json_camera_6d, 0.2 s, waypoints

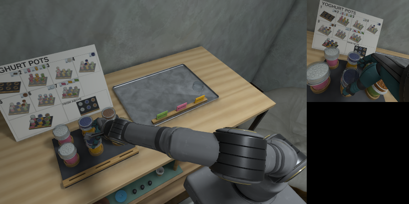R -216 123 727, -52 64 56, -18 -73 66, 76, tips 14 -5 104, 18 84 105, 3 84 105. Base. Camera 738, 5 -68 -73
{"arm": {"position": [-0.216, 0.123, 0.727], "rotation": [-0.833, -0.247, -0.496, -0.180, -0.725, 0.664], "gripper": 0.076, "thumb": [0.014, -0.005, 0.104], "index": [0.018, 0.084, 0.105], "middle": [0.003, 0.084, 0.105]}, "base": [0.000, 0.000, 0.000]}

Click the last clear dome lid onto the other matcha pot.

{"arm": {"position": [-0.175, 0.084, 0.735], "rotation": [-0.859, -0.229, -0.457, -0.162, -0.726, 0.668], "gripper": 0.078, "thumb": [0.013, -0.006, 0.104], "index": [0.017, 0.084, 0.106], "middle": [0.003, 0.085, 0.105]}, "base": [0.000, 0.000, 0.000]}
